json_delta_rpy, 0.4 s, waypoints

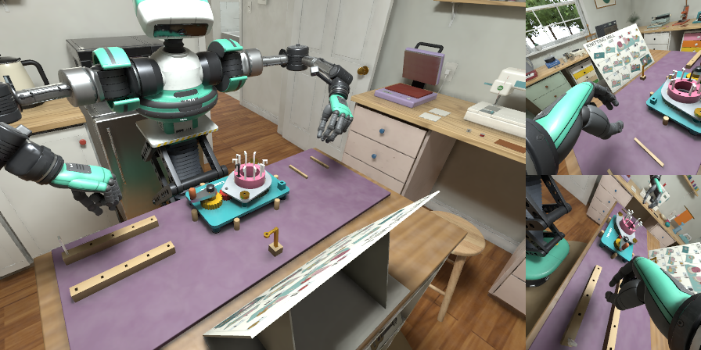R 440 -366 137, 1 2 -100, 8 100 2, 3, tips 15 34 124, 15 60 126, 6 44 74, -10 40 66, -21 39 59. L 519 253 177, 1 -47 -88, -88 41 -23, 31, tips 15 -24 124, 23 -69 125, 6 -70 125, -10 -40 66, -22 -39 60. Base. Camera 1005 -380 558, -64 52 -57, 61 79 4

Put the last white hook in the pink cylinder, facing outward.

{"right": {"position": {"x": -15.6, "y": -93.7, "z": -17.5}, "rotation": {"roll": -1.9, "pitch": 0.4, "yaw": 4.7}, "thumb": {"thumb_x": 0.0, "thumb_y": 0.1, "thumb_z": 0.0}, "index": {"index_x": -0.1, "index_y": 0.0, "index_z": 0.0}, "middle": {"middle_x": 0.0, "middle_y": 0.1, "middle_z": -0.4}, "ring": {"ring_x": -0.1, "ring_y": 0.2, "ring_z": -0.4}, "little": {"little_x": 0.2, "little_y": 0.0, "little_z": 0.0}}, "left": {"position": {"x": 0.2, "y": 0.2, "z": -0.2}, "thumb": {"thumb_x": 0.1, "thumb_y": -0.1, "thumb_z": 0.0}, "middle": {"middle_x": 0.2, "middle_y": -0.7, "middle_z": 0.0}, "ring": {"ring_x": 0.0, "ring_y": 0.1, "ring_z": 0.0}, "little": {"little_x": 0.3, "little_y": 0.0, "little_z": 0.1}}}
